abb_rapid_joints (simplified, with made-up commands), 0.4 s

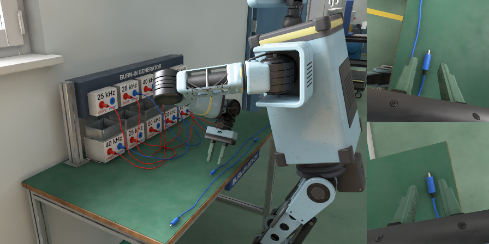R joints 104 87 -129 135 -139 87 -29, 240 -481 51, 0 -49 -87, -100 0 0, 34. L joints 101 23 -123 131 -108 96 23, 251 201 52, 0 50 -87, 100 -2 -1, 34. Torso joints 473. Base. Camera -229 1217 624, 49 -80 -35, -85 -52 0
T_ROB_R: MoveAbsJ [104.2,87.5,-129.1,135.4,-138.9,87.4,-29.2], v10, fine, tool0;
T_ROB_R: g_MoveTo 33.6;
T_ROB_L: MoveAbsJ [100.6,23.4,-123.2,131.4,-107.9,95.9,23.1], v10, fine, tool0;
T_ROB_L: g_MoveTo 33.6;
Set_torso [472.8];
Set_base [0.0,0.0,0.0];

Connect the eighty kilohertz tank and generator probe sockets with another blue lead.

T_ROB_R: MoveAbsJ [103.1,86.6,-129.6,134.2,-139.4,86.2,-28.0], v30, fine, tool0;
T_ROB_R: g_MoveTo 21.6;
T_ROB_L: MoveAbsJ [99.9,23.7,-124.1,130.8,-109.3,95.4,22.5], v30, fine, tool0;
T_ROB_L: g_MoveTo 21.6;
